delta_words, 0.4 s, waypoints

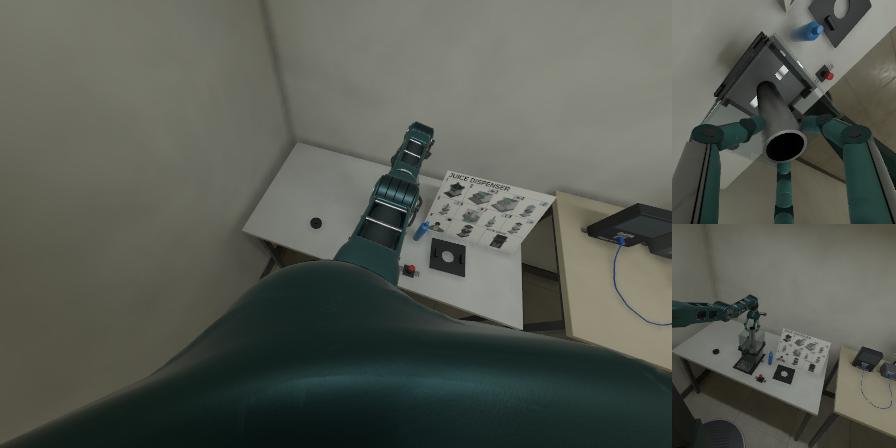R 230 672 509, -2 96 -27, -10 -27 -96, 51, tips 0 -34 152, 28 16 152, -30 17 153. Base. Camera 992, 0 88 47, 100 0 0

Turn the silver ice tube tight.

R left 2 up 1 ccw 51 tipright 1 open 9t500496500i504502500m497502500 B500500500
